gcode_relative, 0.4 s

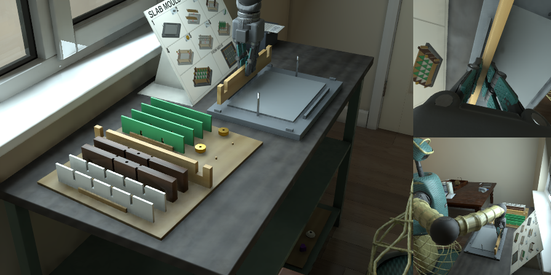R 679 -212 89, 0 0 -100, -96 28 0, 12. Camera 451 1269 754, 20 -83 -52, -97 -23 0

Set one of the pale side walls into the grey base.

G91 G1 X1.1 Y-1.3 Z-8.0 A1.8 B-0.6 C-0.1 S0.3
